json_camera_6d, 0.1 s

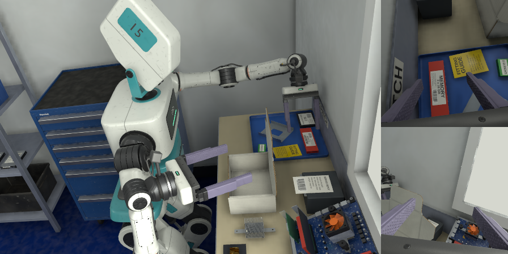R 112 92 916, 93 -27 24, 34 45 -82, 128. L 443 3 1401, 12 99 9, -98 11 14, 97. Base. Camera 946, -17 -81 -57
{"right": {"position": [0.112, 0.092, 0.916], "rotation": [-0.117, -0.849, -0.516, 0.340, 0.454, -0.824], "gripper": 0.128}, "left": {"position": [0.443, 0.003, 1.401], "rotation": [-0.129, 0.103, -0.986, -0.984, 0.107, 0.140], "gripper": 0.097}, "base": [0.000, 0.000, 0.000]}

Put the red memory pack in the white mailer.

{"right": {"position": [0.113, 0.092, 0.916], "rotation": [-0.117, -0.849, -0.516, 0.340, 0.454, -0.824], "gripper": 0.128}, "left": {"position": [0.449, 0.025, 1.417], "rotation": [-0.139, 0.096, -0.986, -0.984, 0.102, 0.148], "gripper": 0.097}, "base": [0.000, 0.000, 0.000]}
